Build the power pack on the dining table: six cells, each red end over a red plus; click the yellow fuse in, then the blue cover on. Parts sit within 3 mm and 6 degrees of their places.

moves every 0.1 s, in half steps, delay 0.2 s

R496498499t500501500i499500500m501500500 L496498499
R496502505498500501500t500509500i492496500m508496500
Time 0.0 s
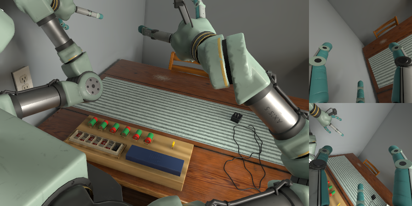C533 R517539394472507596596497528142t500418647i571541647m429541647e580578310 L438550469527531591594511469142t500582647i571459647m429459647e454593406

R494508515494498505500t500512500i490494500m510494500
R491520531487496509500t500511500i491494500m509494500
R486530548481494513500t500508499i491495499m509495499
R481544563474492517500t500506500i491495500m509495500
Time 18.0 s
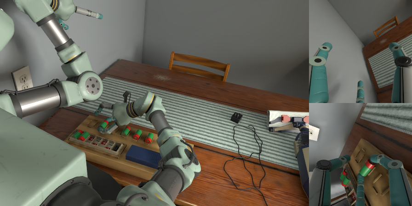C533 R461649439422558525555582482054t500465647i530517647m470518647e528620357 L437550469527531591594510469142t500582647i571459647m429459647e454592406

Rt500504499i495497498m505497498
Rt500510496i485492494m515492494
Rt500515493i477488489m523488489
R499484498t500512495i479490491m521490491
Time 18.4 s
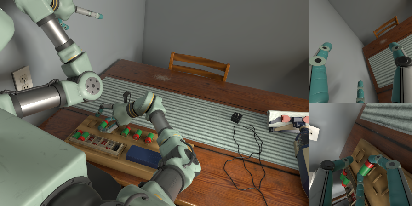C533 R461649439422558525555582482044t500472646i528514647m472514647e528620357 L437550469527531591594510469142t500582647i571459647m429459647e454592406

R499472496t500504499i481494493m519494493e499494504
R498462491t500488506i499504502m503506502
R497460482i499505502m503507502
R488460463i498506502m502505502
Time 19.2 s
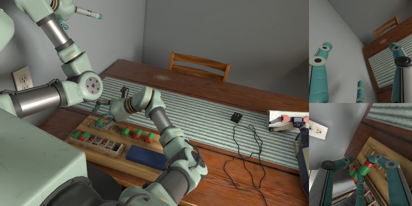C533 R458640432422558525555582482045t500472647i528515648m472516648e532620355 L437550469527531591594510469142t500582647i571459647m429459647e454592406

R476506426i492499498m507498498
R482512447m508498497e506532473
R489514466i491497497m508497497
R494508484500500500500i491496497m509497497
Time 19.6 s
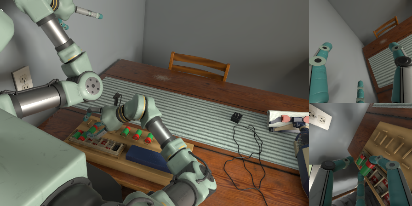C533 R454641418422558525555582482046t500472647i527518648m473517648e538625348 L437550469527531591594510469142t500582647i571459647m429459647e454592406

Ri490496497m509497497
Ri490496497m510497497
Rm511497497
Ri489496496m511497497
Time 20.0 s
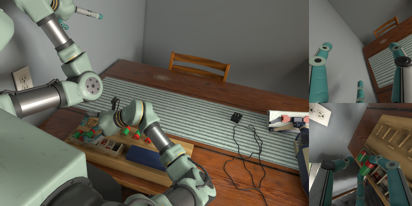C533 R453642415422558525555582482044t500472647i527516647m473515647e538628346 L437550469527531591594510469142t500582647i571459647m429459647e454592406

Ri488496496m512497497
R499504498502500501500
R499516496504500499500i487497496m513497496
R499522496505500497500
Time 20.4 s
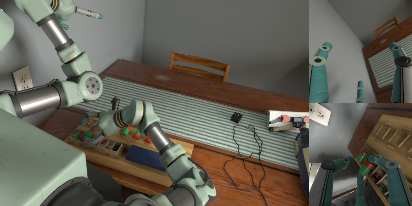C533 R453642415422558525555582482043t500472647i527514647m473515647e538628346 L437550469527531591594510469142t500582647i571459647m429459647e454592406

R501522496t500499500i487498496
R501512498t500490500i495503497m505502497
R501506498t500489499i498505497m502504497
Rt500491500i499506498m500505498
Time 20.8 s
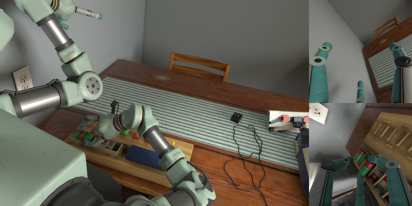C533 R453646415423558527556582484044t500471647i527514647m473514647e537630344 L437550469527531591594510469142t500582647i571459647m429459647e454592406

Rt500496500i500504499m500504499
Ri501504499m499504499
Ri502502500m498503500
R501486498i502502501
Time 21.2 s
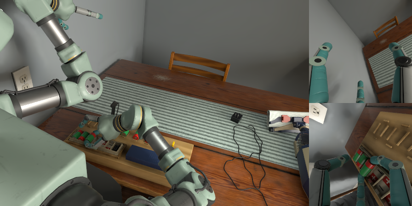C533 R452647415423558527556582484056t500461647i528520645m471519645e537631344 L437550469527531591594510469142t500582647i571459647m429459647e454592406

R501468498i504500502m497502501
R508456500i504499502m497500502
R520458504m497499501
R545470511
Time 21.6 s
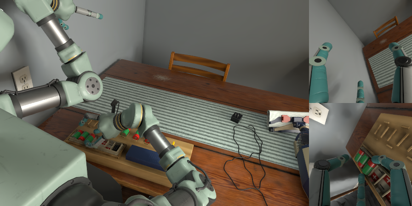C533 R453644415423558527556582484061t500461647i532521646m469521645e538630345 L437550469527531591594510469142t500582647i571459647m429459647e454593406

R572478519498500499500m499499500
R597488525
R610492529498500499500
R616500530498498499500
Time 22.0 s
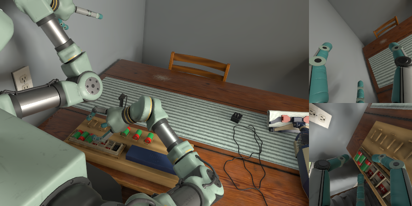C533 R462639418423558526556581484063t500460647i534520647m466520646e542625345 L437550469527531591594510469142t500582647i571459647m429459647e454593406

R616504532496498499500
R608508530
R596512527
R576514518
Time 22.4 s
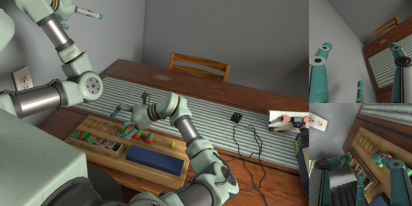C533 R483640424423559525556581483063t500460647i534520647m466520646e549619343 L437550469527531591594511469142t500582647i571459647m429459647e454592406

R550514513
R527512506
R510506501
hold
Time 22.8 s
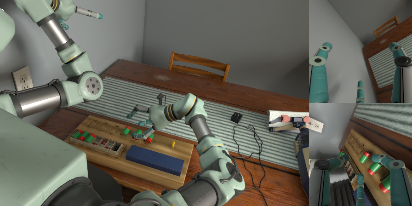C533 R496642427423559524556581482063t500460647i534520647m466520646e551615343 L437550469527531591594511469142t500582647i571459647m429459647e454592406

hold
R497514497
R496530499t500501500i499499500
R496536499t500504499i495496499m505497499
R496524499t500502500i499499500m501499500
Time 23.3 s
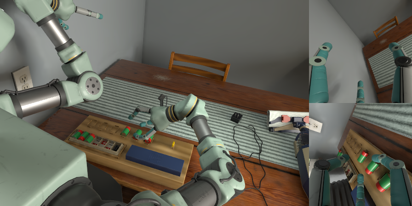C533 R497644428423559524556581482063t500460647i534520647m466520646e551615343 L437550469527531591594511469142t500582647i571459647m429459647e454592406

R497510497t500505499i495497498m505497499
R499502498501500498500t500499500i501501500m499500501
hold
Rt500503501i498499501m502499501
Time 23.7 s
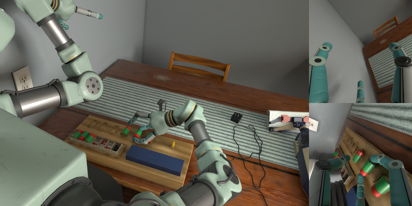C533 R496649428423559524556581482056t500464646i531518646m469518646e550618343 L437550469527531591594511469142t500582647i571459647m429459647e454592406

R499498498m504498500
Ri496498500m505497500
Rt500506500i496497500m505497500
Rt500502500i499499500m501499500
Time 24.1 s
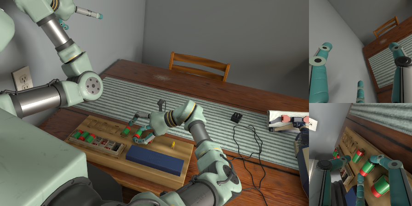C533 R496649428424560524557580482052t500466647i529517647m470517647e550618343 L437550469527531591594511469142t500582647i571459647m429459647e454592406

Rt500507498i491495497m509495497
Rt500513495i481490492m519490492
Rt500517492i476487488m524487488
R499494498t500511495i479490491m521491490
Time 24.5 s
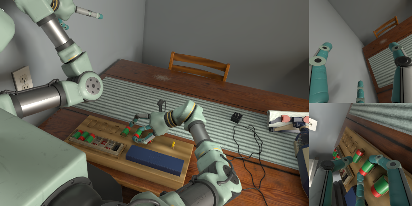C533 R496649428424560524557580482046t500471647i528515647m472515647e550618343 L437550469527531591594511469142t500582647i571459647m429459647e454592406

R499484498t500490505i498503502m501503502
R497472497t500486507m502508503
R489462495i498506502m503508502
R478460489t500496501i495504500m504505500e499496504
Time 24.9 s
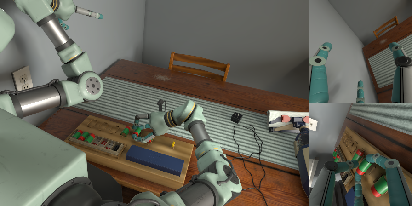C533 R496649428424560524557580482032t500483642i527508645m473508645e550618343 L437550469527531591594511469142t500582647i571459647m429459647e454592406

R456462481i494504499m505502499
R431468471499500502500i493503499m506501499
R410474465i493501499m507499499
R401482460501502502500i492499498m507498498
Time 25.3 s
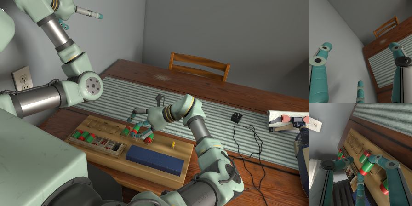C533 R493643426424560524557580482045t500472647i528516648m472517648e551617343 L437550469527531591594511469142t500582647i571459647m429459647e454592406

R396492457i492498498m508497498
R396498457i491497497m508497497
R405504461499500502500i491496497m509497497
R420508468i490496497m510496497
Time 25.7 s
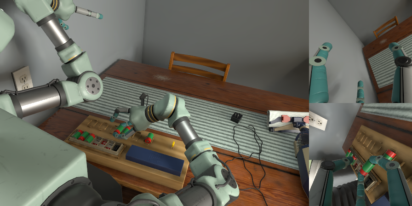C533 R476640420423559525556581482046t500472647i527518648m472517648e549621342 L437550469527531591594510469142t500582647i571459647m429459647e454592406

R442512477i490496497
R463512483i489496497m511497497
R480508490
Ri488497496m512497496
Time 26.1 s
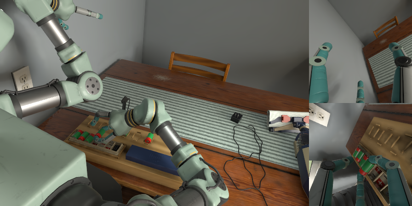C533 R461641414423558525556581482044t500472647i527516647m473515647e544626343 L437550469527531591594510469142t500582647i571459647m429459647e454592406

Ri488497496
Rm513497496
Ri487497496m513497496
R501498498m514497496
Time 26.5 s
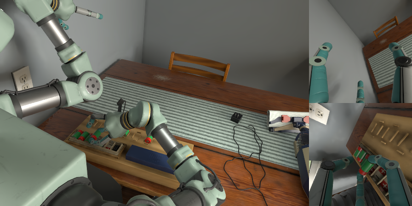C533 R458643413423558525555581482043t500472647i527514647m473514647e543627343 L437550469527531591594511469142t500582647i571459647m429459647e454592406

R503508497i486497496
R505520497m515497495e495518490
R505524497i485498495
R501520498t500495500i489500496m512499496
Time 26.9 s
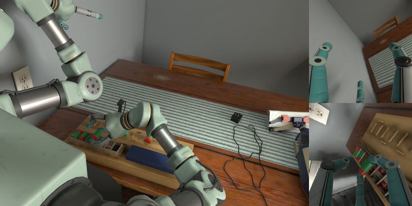C533 R459644413423558525555581482043t500472647i527514647m473514647e543627343 L437550469527531591594510469142t500582647i571459647m429459647e454592406

Rt500489500i496504497m505504497
R499504498i497505497m503505497
Ri498505497m502505497
Ri498504498m501504498
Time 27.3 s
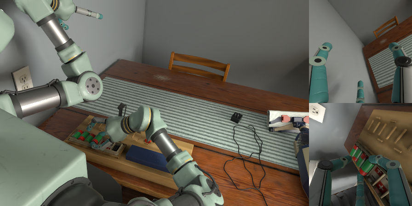C533 R459647413423558525555581482050t500465647i528516646m473516646e542630341 L437550469527531591594510469142t500582647i571459647m429459647e454592406

Rt500499500i499504499m500503499
R502496499i500504500m499503500
R501480498i501503501m498502501
R502462499i502502501m498502501
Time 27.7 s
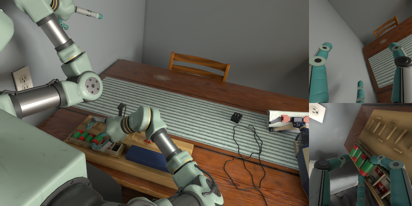C533 R459647413423558525555581482056t500461647i529520644m471520644e542630341 L437550469527531591594510469142t500582647i571459647m429459647e454592406

R509454505i504500502m496500502
R519460512i504499502m496499502
R541472529i504498501
R562482544
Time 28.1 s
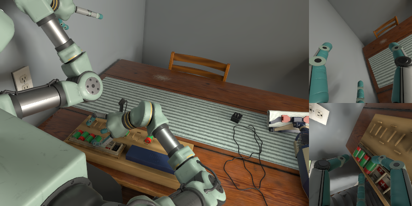C533 R460642414423558525556581482061t500461647i532521646m468521646e543627343 L437550469527531591594511469142t500582647i571459647m429459647e454593406

R579492557i501499500
R584500561
R579508557501498498500
R569514548
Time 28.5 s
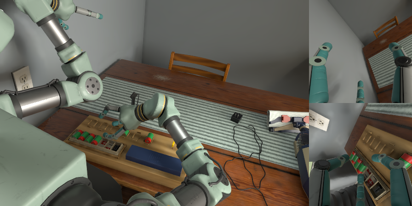C533 R472639422423558525555581482063t500461647i534520647m466520647e545622345 L437550469527531591594511469142t500582647i571459647m429459647e454592406

R549516533
R532516520
R514510508
hold
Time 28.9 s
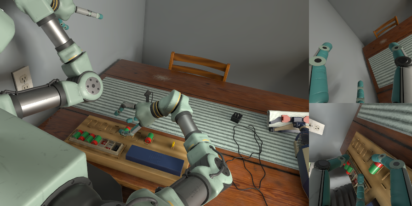C533 R483642431423559524556581482063t500461647i534520647m466520647e546617348 L437550469527531591594511469142t500582647i571459647m429459647e454592406

hold
hold
R499514498
R497528497t500501500m501499500
R497534497t500504499i495497499m505496499
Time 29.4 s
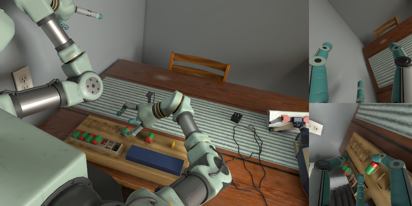C533 R485643431423559524556581482063t500461647i534520647m466520647e545616348 L437550469527531591594510469142t500582647i571459647m429459647e454592406

R498524499t500502500i498499500m501499500
R499512498t500504499i495497499m505497499
R499504498t500499500i501501500m499501500
hold
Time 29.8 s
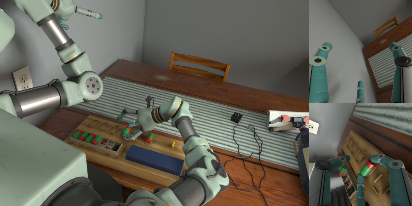C533 R484649432423559524556581482057t500463646i532518646m469518646e544619348 L437550469527531591594511469142t500582647i571459647m429459647e454592406

Rt500503501i497499501m503498501
Rm504498500
Rt500505500m504497500
R499496498t500506500i496497500m505497500
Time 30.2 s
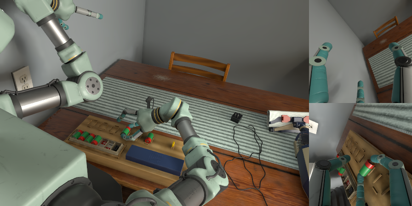C533 R484649432423559524556581482054t500465647i530518647m470517647e544619348 L437550469527531591594511469142t500582647i571459647m429459647e454592406

Rt500503499i496497499m504498499
Rt500511496i484491494m516492494
Rt500518492i474486487m526486487
Rt500517492i473486486m527486486
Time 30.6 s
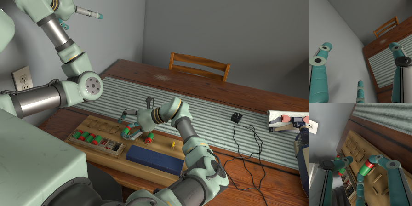C533 R484649432423559524556581482046t500471646i528515647m473515647e544619348 L437550469527531591594511469142t500582647i571459647m429459647e454592406

R499494498t500508496i476491489m523491489
R499484498t500486507i499504502m500505502
R499472498i499507503m500507503
R494462492i498507503m501508503
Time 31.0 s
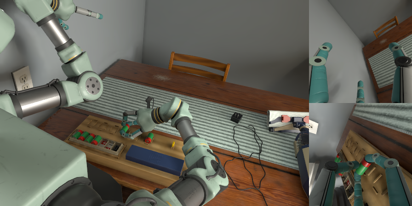C533 R484649432423559524556581482028t500487639i527506644m474505644e544619348 L437550469527531591594511469142t500582647i571459647m429459647e454592406

R488460484i496506501m504506501
R470460466i494506499m506505499e510504488
R455466449e510518480
R439476432499502502500i493502498m507501498
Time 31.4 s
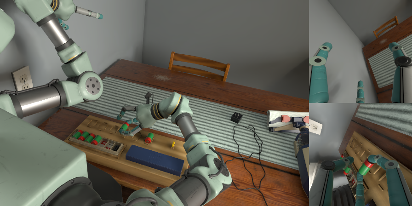C533 R483643430423559525556581482045t500472647i528515648m472516648e545617348 L437550469527531591594510469142t500582647i571459647m429459647e454592406

R432488426i493499498
R436498429i492498498m508498498
R443506439i492497497m508497497
R459512455i491496497m509496497
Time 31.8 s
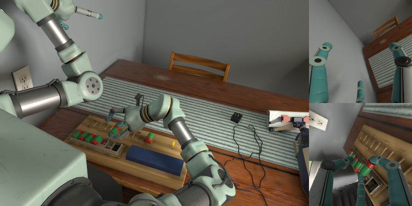C533 R472640419423559525556581482047t500472647i527519648m472518648e548621343 L437550469527531591594510469142t500582647i571459647m429459647e454592406

R473514471i491495497
R488508486i490495497m510496497
Rm511496497
Ri489496497
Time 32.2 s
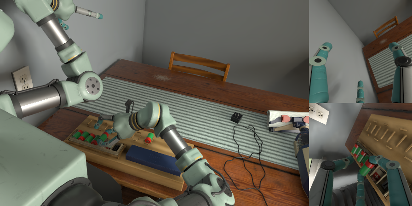C533 R465642412423559525556581482045t500472647i527516647m473516647e547626340 L437550469527531591594510469142t500582647i571459647m429459647e454592406

Rm512497497
Ri488497496m512497496
R499498498i487497496
R499508496m513497496
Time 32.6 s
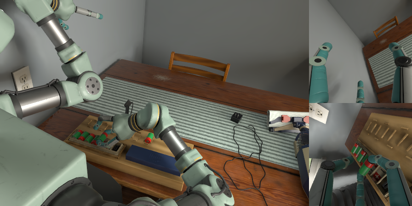C533 R465642411423558525555581482043t500472647i527514647m473515647e547627339 L437550469527531591594511469142t500582647i571459647m429459647e454592406

R501520496i486497496m513497496
R501524496m514497496
R501520498t500495500i490500496m510499496
Rt500488500i496504497m503504497
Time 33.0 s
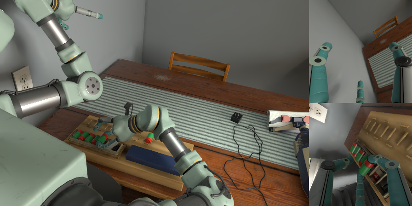C533 R465645411423558525556581482043t500472647i527514647m473514647e547627339 L437550469527531591594511469142t500582647i571459647m429459647e454592406

R499504498i498505497m502505497
Ri499505498m501505498
Ri500504499m500503499
Ri500504500m499503500
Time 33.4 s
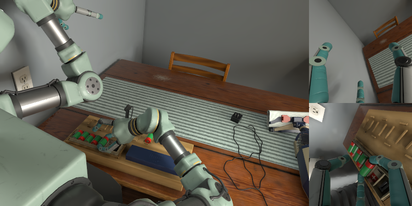C533 R465647411423558525555581482054t500461647i528517645m472518645e547629338 L437550469527531591594510469142t500582647i571459647m429459647e454592406

R501496498i501503500m498502500
R501480498i502502501m497502501
R502462499i503502501m496501501
R512456502i503500501m496499502
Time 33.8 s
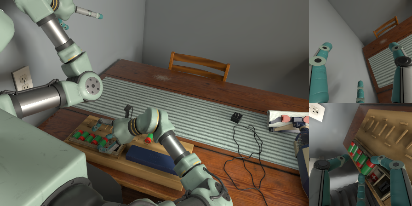C533 R465647411423558525555581482058t500460647i529520645m471520645e547629338 L437550469527531591594510469142t500582647i571459647m429459647e454592406

R527462506i503499501
R556472515m498499501
R581480522i502499501
R602488530501500498500
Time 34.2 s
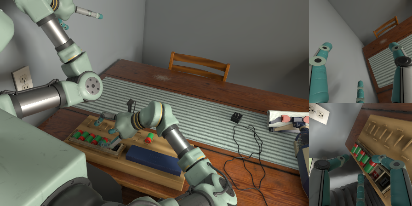C533 R468640412423559525556581482062t500460647i533521646m466520647e549625339 L437550469527531591594510469142t500582647i571459647m429459647e454592406

R607496532
R611502533499498498500
R610506531499498498500
R602510528
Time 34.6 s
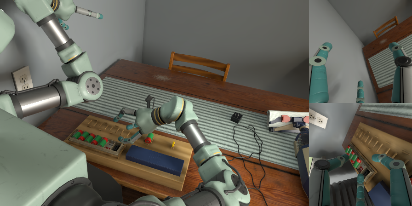C533 R486639417423559525556581482063t500460647i534520647m466520647e554619338 L437550469527531591594511469142t500582647i571459647m429459647e454592406

R587512524
R562514516501500498500
R539512509
R518508503
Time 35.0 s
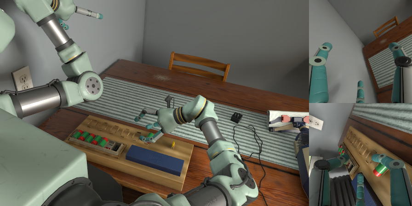C533 R504641422423560524557580482063t500460647i534520647m466520647e557614338 L438550469527531591594511469142t500582647i571459647m429459647e454592406

hold
R500500500
hold
hold
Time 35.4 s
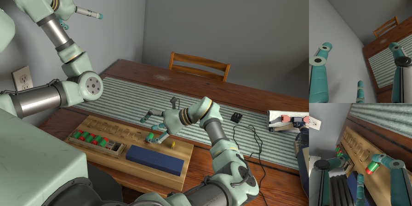C533 R508643423424560524557580482063t500460647i534520647m466520647e557613339 L437550469527531591594511469142t500582647i571459647m429459647e454592406

R497514497
R496528499i499499500m501500500
R496534499t500504499i494497499m506497499
R498524499t500502500i498499500m502499500
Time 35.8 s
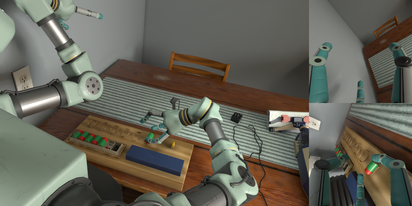C533 R508645424424560524557580482063t500460647i534520647m466520647e557613339 L437550469527531591594511469142t500582647i571459647m429459647e454592406

R499514498t500505499i494497498m506496498
Rt500500501i501501500m498501500
Rt500499500
Rt500503501i498499501m502499501
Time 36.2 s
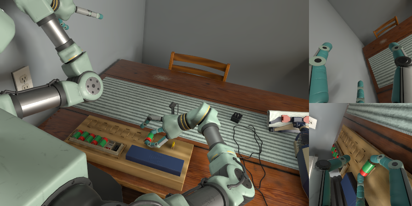C533 R508649424424560524557580482054t500464646i530517646m470517646e556615339 L437550469527531591594511469142t500582647i571459647m429459647e454592406

Rt500505500
Rt500505500i496497500
Rt500506500i496497500m504497500
Rt500503499i496498499m504498499
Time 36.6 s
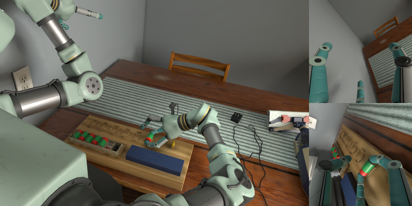C533 R508649424424560524557580482051t500467647i529517647m471517647e556615339 L437550469527531591594511469142t500582647i571459647m429459647e454592406

Rt500511496i485491494m516491494
R499496498t500518492i474486487m526486487
Rt500518492i473486486m527486486
Rt500508496i476491489m524491489
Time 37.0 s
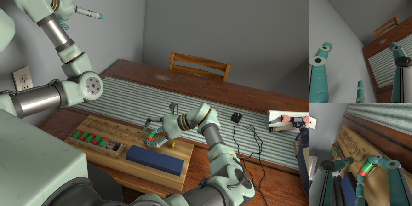C533 R508649424424560524557580482039t500476644i527512646m473513646e556615339 L437550469527531591594511469142t500582647i571459647m429459647e454592406

Rt500486507i500504502m501504502
R499494498t500483508i500507503m501507503e492504506
R499484498i499508503m502507503
R497472497i497506501m504506501
